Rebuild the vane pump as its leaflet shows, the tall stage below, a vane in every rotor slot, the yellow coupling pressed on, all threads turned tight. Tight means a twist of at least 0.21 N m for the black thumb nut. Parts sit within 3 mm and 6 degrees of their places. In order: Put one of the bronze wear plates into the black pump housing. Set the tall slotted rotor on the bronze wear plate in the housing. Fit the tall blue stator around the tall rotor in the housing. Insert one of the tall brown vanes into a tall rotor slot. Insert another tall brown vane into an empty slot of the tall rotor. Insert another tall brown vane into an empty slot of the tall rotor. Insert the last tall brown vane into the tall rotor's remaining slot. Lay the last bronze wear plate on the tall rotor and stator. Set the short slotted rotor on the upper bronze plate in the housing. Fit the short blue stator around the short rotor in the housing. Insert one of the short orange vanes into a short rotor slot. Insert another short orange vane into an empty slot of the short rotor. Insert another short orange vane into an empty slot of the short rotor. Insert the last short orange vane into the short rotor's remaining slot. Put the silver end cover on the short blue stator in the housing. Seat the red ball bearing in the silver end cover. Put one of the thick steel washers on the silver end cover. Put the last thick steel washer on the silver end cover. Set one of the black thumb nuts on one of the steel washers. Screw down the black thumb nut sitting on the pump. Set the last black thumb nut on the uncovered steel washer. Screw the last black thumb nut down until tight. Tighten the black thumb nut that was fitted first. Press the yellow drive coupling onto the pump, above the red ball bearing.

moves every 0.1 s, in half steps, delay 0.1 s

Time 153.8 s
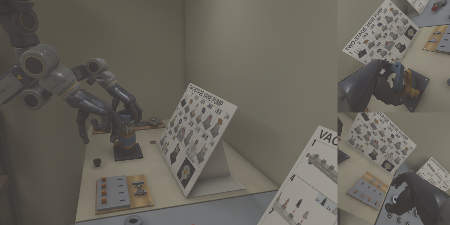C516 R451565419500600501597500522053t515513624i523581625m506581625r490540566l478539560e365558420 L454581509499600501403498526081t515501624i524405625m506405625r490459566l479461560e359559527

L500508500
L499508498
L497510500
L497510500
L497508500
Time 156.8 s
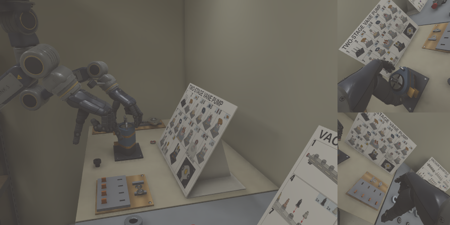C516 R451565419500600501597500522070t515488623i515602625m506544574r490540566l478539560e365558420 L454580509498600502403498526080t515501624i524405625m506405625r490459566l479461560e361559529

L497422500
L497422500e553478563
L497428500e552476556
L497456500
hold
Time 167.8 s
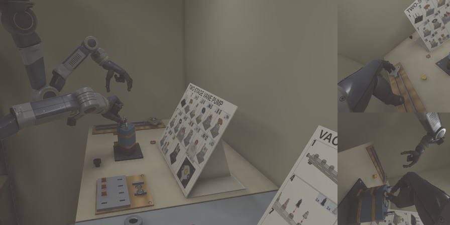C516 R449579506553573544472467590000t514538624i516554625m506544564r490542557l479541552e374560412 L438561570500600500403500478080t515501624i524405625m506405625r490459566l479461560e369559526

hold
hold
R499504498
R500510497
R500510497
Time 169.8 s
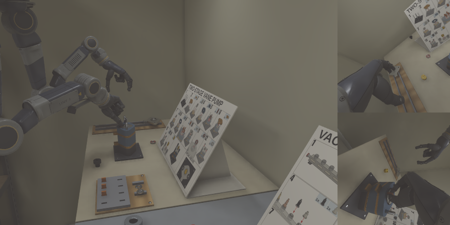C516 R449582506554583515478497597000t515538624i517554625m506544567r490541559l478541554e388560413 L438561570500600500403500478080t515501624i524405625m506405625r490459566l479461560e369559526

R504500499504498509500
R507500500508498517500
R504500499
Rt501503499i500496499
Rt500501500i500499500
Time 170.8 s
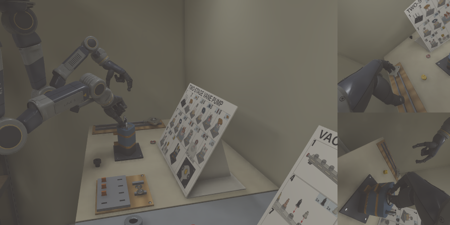C516 R450583507548586519477492597000t514535625i516557626m506544567r490541559l478541554e390560413 L438561570500600500403500478080t515501624i524405625m506405625r490459566l479461560e369559526

Rt501499500i499502500l501498503
Rm500500502
Rm500500502r500500502l501499503
Rm500500502
Rm500500502r500500502l500500502
Rm500500502r500500502
Rm500500502r500500502l500500501
Rm500500502r500500502
R498500497l500500501
Rm500500502r500499501
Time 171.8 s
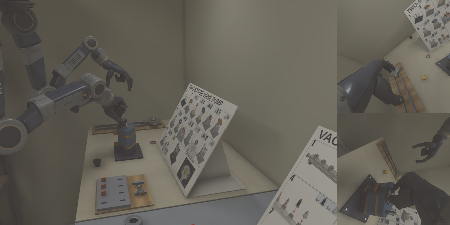C516 R450583507548586519477492597003t515534625i516559626m507544573r490541565l479539559e390560413 L438561570500600500403500478080t515501624i524405625m506405625r490459566l479461560e369559526

R499500498r500499501
hold
hold
R499456498
R500418493501500502500t501499500
R498442464499500506500
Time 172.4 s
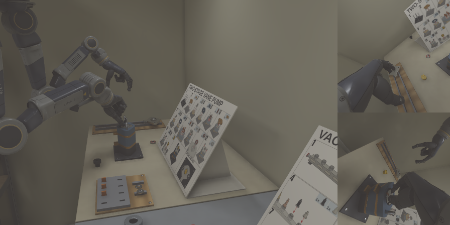C516 R450579507548586519477492597003t515534625i516559626m507544575r490540566l478539560e392560413 L438561570500600500403500478080t515501624i524405625m506405625r490459566l479461560e369559526

R497488434498500507500i500501500
R497518414498500507500
R496534405498500507500
R497540404497500510500
R498540406497500510500
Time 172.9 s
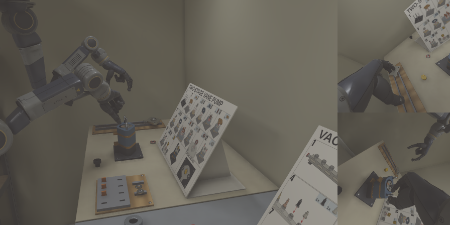C516 R450576489543589518478492597004t515533625i516560626m507544575r490540566l478539560e381560412 L438561570500600500403500478080t515501624i524405625m506405625r490459566l479461560e369559526

R498540406497500510500
R499542403496500508500
R499542403496500508500
R497542404497500510500i500501500
R497542404497502510500
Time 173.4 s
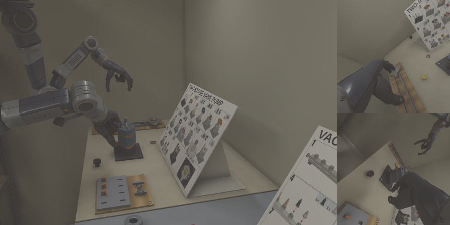C516 R449587463536592516478492597004t515533625i516560626m507544575r490540566l478539560e368559416 L438561570500600500403500478080t515501624i524405625m506405625r490459566l479461560e369559526

R497540404496502508500
R498540406496500508500
R500540404497500510500t500499500
R498540406497500510500
R498536411496500508500
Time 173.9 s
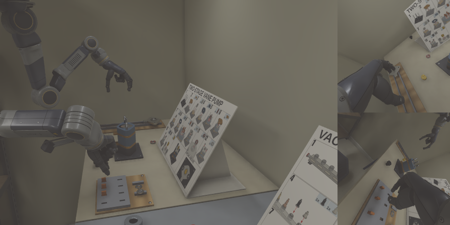C516 R449599436528595514479492598004t515533624i516561626m507544575r490540566l478539560e370559418 L438561570500600500403500478080t515501624i524405625m506405625r490459566l479461560e369559526

R499522446496500505500
R498506484
R497498500
hold
hold
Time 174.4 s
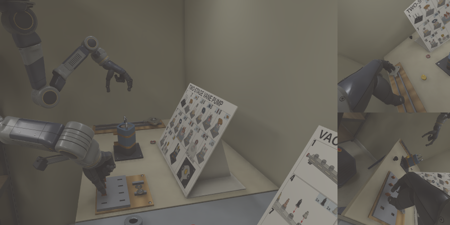C516 R448604424524596513480492598005t515532624i516561626m507544575r490540566l478539560e375560418 L438561570500600500403500478080t515501624i524405625m506405625r490459566l479461560e369559526

hold
hold
R498512501
R497522502
R497520502
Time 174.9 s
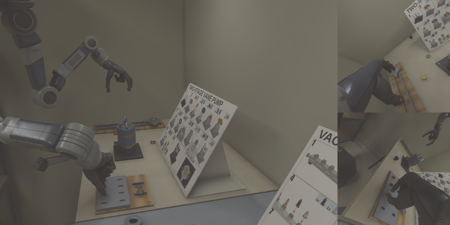C516 R448606424524596512480492598005t515532624i516561626m507544575r490540566l478539560e375560418 L438561570500600500403500478080t515501624i524405625m506405625r490459566l479461560e369559526

R500512500
R499506498
hold
Rt500499500
Rt500503500i500496500
Rt500504500i500495500
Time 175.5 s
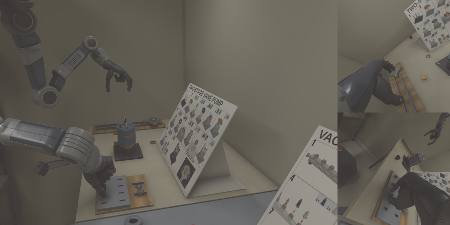C516 R448608424524596512480493598004t515533624i516561626m507544575r490540566l478539560e375560418 L438561570500600500403500478080t515501624i524405625m506405625r490459566l479461560e369559526

Ri500494500
Rt501504500i501494500
Rt501504500i501494499
Rt501504500i500497499
Rt501502499i500496499m500500499
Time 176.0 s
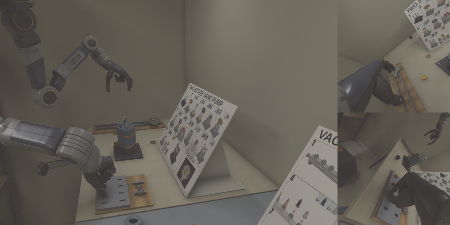C516 R448608424524596512480493598000t514537624i516554626m507544575r490540566l478539560e375560418 L438561570500600500403500478080t515501624i524405625m506405625r490459566l479461560e369559526

Rt502507497i502492497m500500498r500500499l501501499
Rt502511496i502487495m500500497r500500497l501500497
Rt502512496m500500497l501500497
Rt502511497m500500497r500500497l501500497
Rm500500497r500500497l501500497
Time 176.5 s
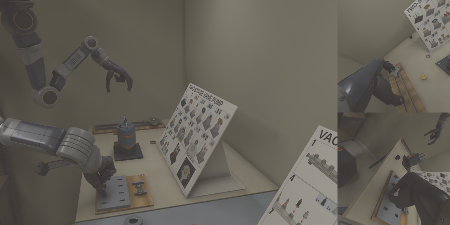C516 R448608424524596512480493598000t514538624i516553625m507544572r490540564l479539557e375560418 L438561570500600500403500478080t515501624i524405625m506405625r490459566l479461560e369559526

Rm500500497r500500497
Rm500500497r500500497l500500498
hold
R499500498m500500497r500501497l500501498
R499482498
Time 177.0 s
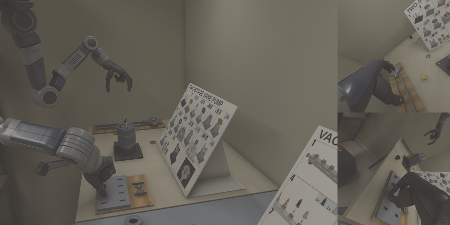C516 R448608424524596512480493598000t514538624i516553625m507544567r491540559l479539554e375560418 L438561570500600500403500478080t515501624i524405625m506405625r490459566l479461560e369559526

R501462504500502500500m500500497l500501498
R514450532502514496500t502507498i501492498r499501499l500501499
R529448564502528493500t502504499i501495499r499502500
R534446577502534493500t502505499i501494498m500500501l500501501
R536446580503534490500t502506498i501492497r500501501
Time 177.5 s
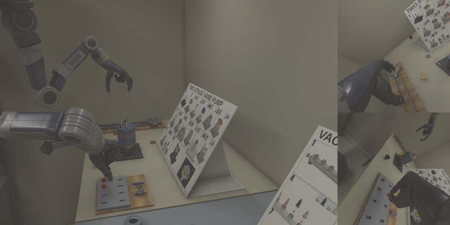C516 R453597434528595509494492600000t514537624i516553626m507544564r490542557l479541552e372559418 L438561570500600500403500478080t515501624i524405625m506405625r490459566l479461560e369559526

R538448579503534490500t502509497
R538448579503536490500t502512496m500501499r500500499l500500499
R535448582504538489500t503514495i501494497
R532448584503538488500i501493497r500501498
R526450586503540488500t503513496m500500499
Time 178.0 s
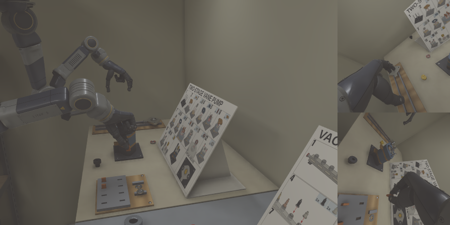C516 R464582456537593500527490596000t514536624i517550625m507545564r490542557l478541552e369559416 L438561570500600500403500478080t515501624i524405625m506405625r490459566l479461560e369559526

R519452591503542488500
R509458591503542488500
R500464588503542488500
R488470587503544488500e597498502
R477476588503546488500
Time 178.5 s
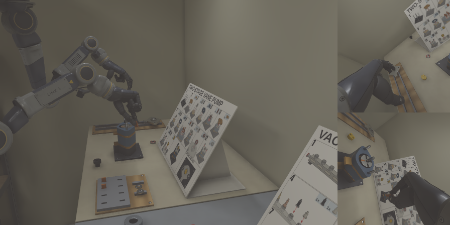C516 R467571481544589485560483578000t514535624i517550625m507545563r490543556l478541551e382560412 L438561570500600500403500478080t515501624i524405625m506405625r490459566l479461560e369559526

R468482587505548486500
R458484593506550485500
R454490591505550486500
R454498585504546489500
R460514566504538492500
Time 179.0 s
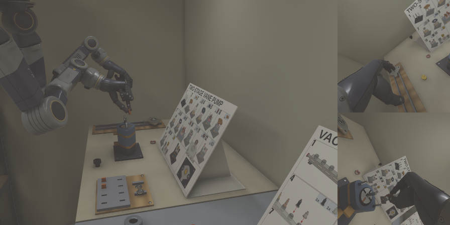C516 R457567505544583467586471543000t514535624i517550625m507545563r490543556l478541551e411553431 L438561570500600500403500478080t515501624i524405625m506405625r490459566l479461560e369559526

R470534540502524493500
R486550518502512496500
R497554502
R498542497
R498520497t503512496i501496498
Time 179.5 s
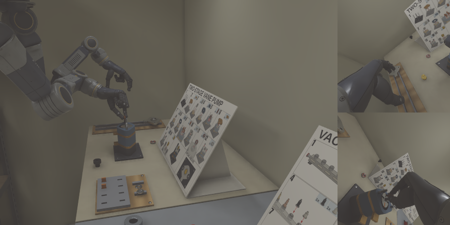C516 R452578513542582461590467527000t514535624i517550625m507545563r490543556l478541551e411547447 L438561570500600500403500478080t515501624i524405625m506405625r490459566l479461560e369559526

Rt503509497i500498499
Rt502507498i500499499m500500501r500499501l501500501
Rt502508498m500499502r500499502
Rm500499503l501499502
Rr500499502
hold
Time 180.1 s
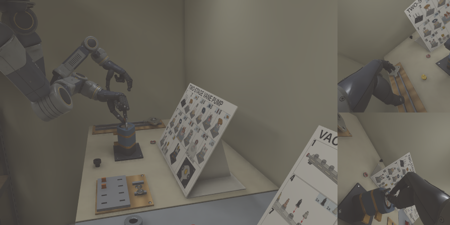C516 R452580513542582462590467528000t514535624i517550625m507544566r490542558l479540553e410547447 L438561570500600500403500478080t515501624i524405625m506405625r490459566l479461560e369559526

hold
R502502499
R504504499
R503506500
R500506500500502503500
R499502498497504512500
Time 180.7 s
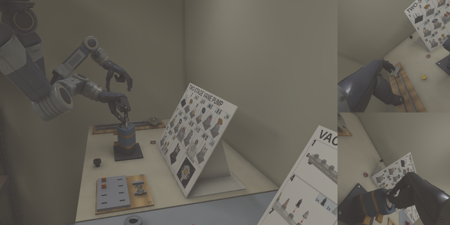C516 R453581514542582461590467528000t514535624i517550625m507544566r490541559l479540553e410547447 L438561570500600500403500478080t515501624i524405625m506405625r490459566l479461560e369559526

R500502497494506522500t503510497
R502502499493506528500t503508498
R500502500495506526500t503509497
R500502497497506520500t502511497i500497499r500501499
R502504496503504513500t502512496i501496498m500500499l500501499
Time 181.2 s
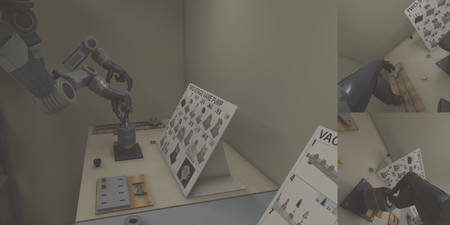C516 R453581514522587456596488523000t515535624i517551625m507544566r490541559l479540553e412544451 L438561570500600500403500478080t515501624i524405625m506405625r490459566l479461560e369559526

R505504496508502514500t502513496i501495498m500501498r499501498
R506506495511502517500t502514496i501493498r499501498l500501498
Rt503512496i501494498m500501498
Rt502507498i500497499m500500499r500500499
R498498497m500499501r500499501l500500501
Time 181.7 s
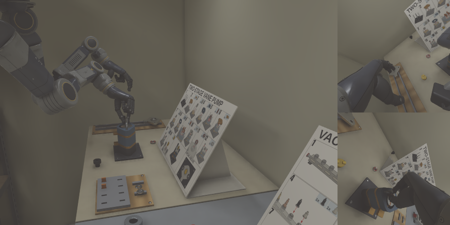C516 R454582514511591460598498521000t514537624i517552626m507545564r490543557l478541551e413544451 L438561570500600500403500478080t515501624i524405625m506405625r490459566l479461560e369559526

R498498497502500499500m500499502l500499502
Rr500499502
Rm500500502
hold
hold
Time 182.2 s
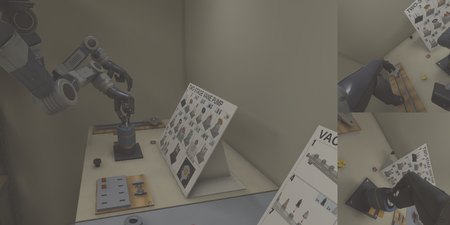C516 R454582514511591460598497521000t514537624i517552626m507544566r490542559l478540553e413544450 L438561570500600500403500478080t515501624i524405625m506405625r490459566l479461560e369559526

R501500492509498498500
R500502487516498495500
R500500490514498495500
Rt501505498i500498499
Rt500502500i500499500
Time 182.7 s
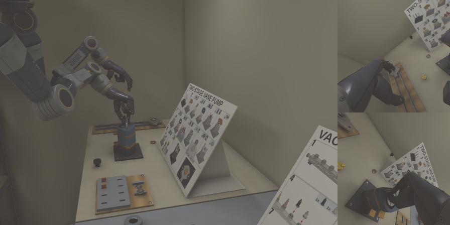C516 R454583513514594468597493522000t515536624i517552626m507544567r490542559l478540553e412547445 L438561570500600500403500478080t515501624i524405625m506405625r490459566l479461560e369559526

Rt500499500i500501500
Rt500498500i500503501
Rt500497500i499504501
Rt500497500i499506501
Ri499508500m500499503r500499503l501499502
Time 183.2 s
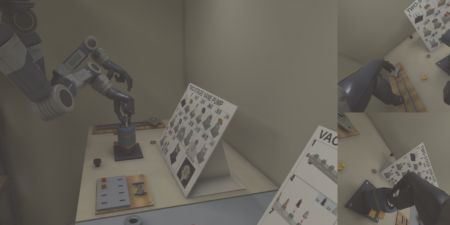C516 R454583513514594468597493522002t514533624i516554626m507544567r490542559l478540553e412547445 L438561570500600500403500478080t515501624i524405625m506405625r490459566l479461560e369559526

Rt501500500i500506499m500499505r500499505l501499504
Rt501502500i500504499m500500506
Rr500500504l500500504
Rl500500502
Rm500500501l500500502
hold
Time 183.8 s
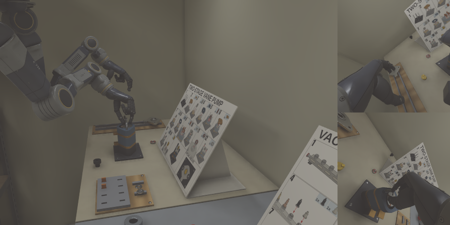C516 R454583513514594468597493522004t515533625i516560626m507544573r490541565l478539559e412547445 L438561570500600500403500478080t515501624i524405625m506405625r490459566l479461560e369559526

hold
R498452497
R498414491500498500500r500500501
R497438470501484502500
R492482440500470503500e494534426
R489512413501456504500
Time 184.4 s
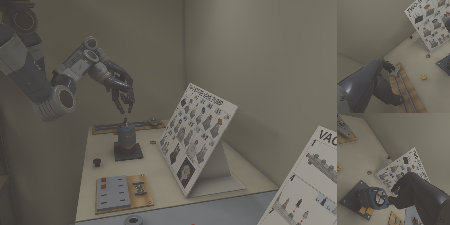C516 R454571507517594471594494534004t515533625i516560626m507544574r490541566l478539560e413550438 L438561570500600499403500478080t515501624i524405625m506405625r490459566l479461560e369559526

R487526397504446505500
R485530391504442505500
R483530395504442505500
R486528403504444505500
R490526407502448503500
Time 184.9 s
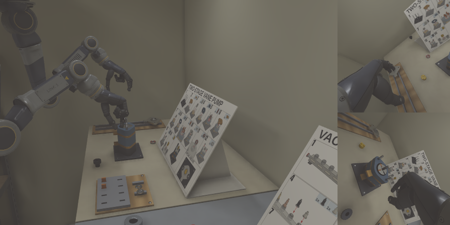C516 R451578481523596484567496574004t515533625i516560626m507544574r490541566l478539560e386560413 L438561569500600500403500478080t515501624i524405625m506405625r490459566l479461560e369559526

R490528407501448502500e407484493
R490530404500448503500e445488494
R491530399501446504500t500499500i499501500e474494505
R490530394504442505500
R488532396504440505500
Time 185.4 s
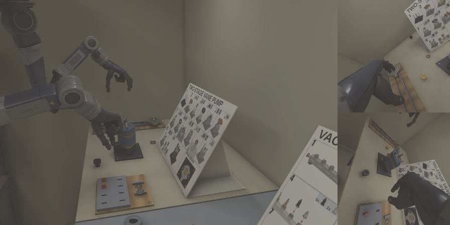C516 R449586455525597498524496597004t515533625i515561626m507544574r490541566l478539560e362557411 L438561570500600500403500478080t515501624i524405625m506405625r490459566l479461560e369559527

R490536397502442506500
R491552416502452506500
R494578446501468504500
R495572474500484503500
R496534491
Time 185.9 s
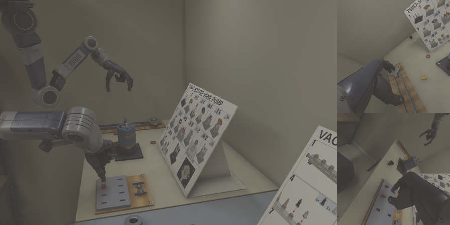C516 R446603434519597511482492598005t515532625i515561626m507544574r490541566l478539560e371559416 L438561570500600500403500478080t515501624i524405625m506405625r490459566l479461560e369559526

R498504497498498501500
R497498500
R497500500500500500500
R500500500
hold
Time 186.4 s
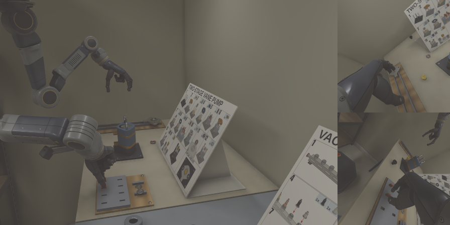C516 R446604434519598511481493598005t515532625i515561626m507544574r490541566l478539560e371559416 L438561570500600500403500478080t515501624i524405625m506405625r490459566l479461560e369559526

hold
R497498500
R497504500
R498516501
R500522500
R500518500
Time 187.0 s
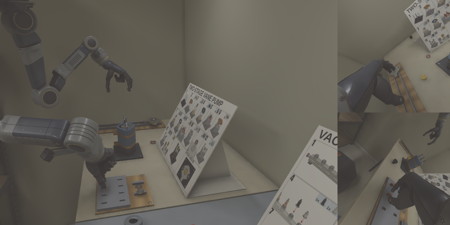C516 R446606434519598511481493598005t515532625i515561626m507544574r490541566l478539560e371559416 L438561570500600500403500478080t515501624i524405625m506405625r490459566l479461560e369559526

R500510500
hold
hold
Rt501504500i501494500
Rt501505500
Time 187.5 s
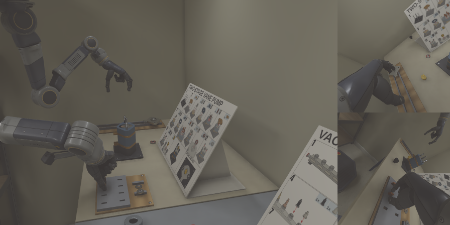C516 R447608434519598511481493598005t515533624i515561626m507544574r490541566l478539560e372559416 L438561570500600500403500478080t515501624i524405625m506405625r490459566l479461560e369559526

Rt500505500i501493500
Rt501506500i501493499
Rt501505500
Rt501502499
Rt501507497i501492497m500500499r500500499l501500499
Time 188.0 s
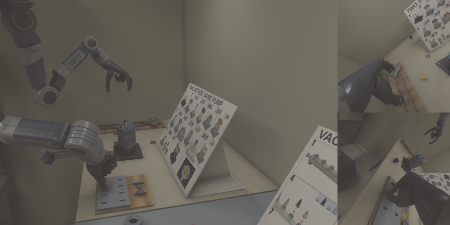C516 R447608434519598511481493598000t514537625i516554626m507544574r490541566l478539560e372559416 L438561570500600500403500478080t515501624i524405625m506405625r490459566l479461560e369559526

Rt502511496i502488496m500500497r500500497l501500497
Rt502513496i502487495
R496498498t502512496m500500497r500500497l501500497
R496482498m500500497r500500497l501500498
R500464503500502500500t502509497i502490496m500500497l500500498
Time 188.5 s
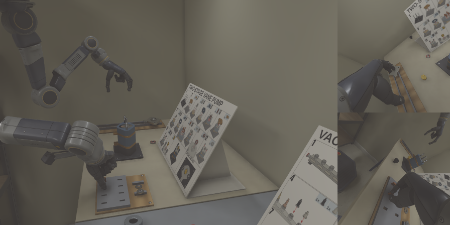C516 R446607434519598511481493598000t514538624i516553626m507544570r490540563l479539556e372559416 L438561570500600500403500478080t515501624i524405625m506405625r490459566l479461560e369559526

R503458528498518504500t501506498i501493498m500500497r500500497l500500498
R508458557497536510500t501505498i501494498m500500497l500501498
R510454576498546511500t501505499r500501498
R510450586498552511500
R512450589498556511500t502507498i501493497r500501499
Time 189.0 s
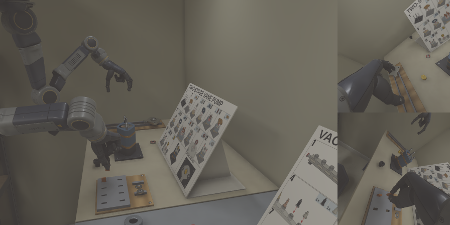C516 R449595447514599504510495599000t514537624i516553626m507544566r490541559l479540553e368559414 L438561570500600500403500478080t515501624i524405625m506405625r490459566l479461560e369559526

R512452589498556511500t502509497i501492497m500501499r500501499l500501499
R514450587497556512500t502510497i502490497m500501498r500501498
R514450587498556514500t502510497i502489496l500501498
R514450587500556513500t502511496i502487495m500500498r499501498
R513450586498558511500
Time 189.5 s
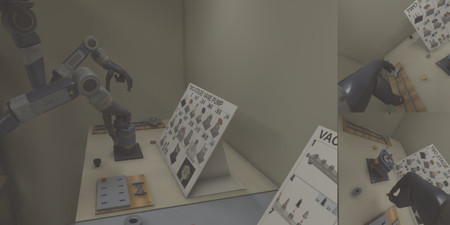C516 R452582472502600497559502581000t514538624i517553626m507545564r490542557l478542552e376560412 L438561570500600500403500478080t515501624i524405625m506405625r490459566l479461560e369559526

R513452586497558512500
R513452586498556514500
R512458584500554513500
R511470577498552511500
R508500557499538508500
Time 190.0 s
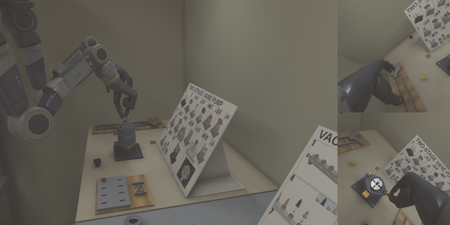C516 R456570496488599497591513539000t514538624i516552626m507545563r490543556l478542551e403556426 L438561570500600500403500478080t515501624i524405625m506405625r490459566l479461560e369559526

R503528533499524506500
R500546513t503509497i502490496r500501499
R498548501t502506499i501494498
R498530494t502505499i501495499m500500502r500500501l500499501
R499508496r500499502l500499502
